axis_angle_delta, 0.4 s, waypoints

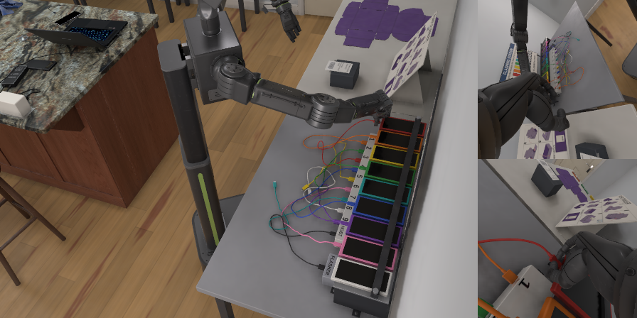R 619 -199 102, 3 -6 -100, 53 85 -3, 1, tips 18 30 90, 15 49 91, 6 38 52, -8 37 47, -18 35 43. L 400 183 316, 34 -6 -94, 18 98 0, 15, tips 14 -20 91, 14 -59 92, 6 -37 62, -8 -34 56, -17 -33 50. Base. Camera -86 -1458 1370, 8 70 -71, 97 -22 -11

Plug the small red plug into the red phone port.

right position: 0.5 -0.6 0.0; rotation: 0.80 -0.59 -0.08 3.8; gripper: 0.0; thumb: -0.2 2.1 -1.6; index: 0.6 -2.4 -2.1; middle: 0.0 0.0 -0.1; ring: 0.0 0.0 0.0; little: 0.0 0.1 0.0
left position: 0.1 -0.1 0.0; rotation: 0.64 0.77 0.03 0.2; gripper: 1.5; thumb: 0.0 0.0 0.0; index: 0.0 0.0 0.0; middle: 0.0 0.0 0.0; ring: 0.0 0.0 -0.1; little: 0.0 0.0 -0.1
